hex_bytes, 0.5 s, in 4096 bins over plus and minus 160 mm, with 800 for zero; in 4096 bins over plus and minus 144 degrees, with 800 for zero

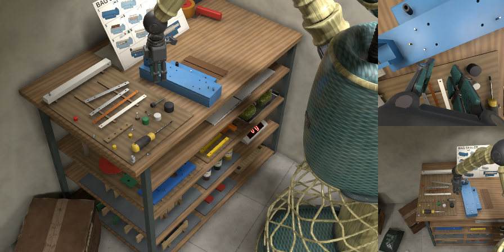R -113 1177 1480, 0 100 0, 30 0 -95, 40. Base. Camera 1276, 0 70 71, 100 0 0

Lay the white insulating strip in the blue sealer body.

299A3C8097FF8006ABA5A800800800
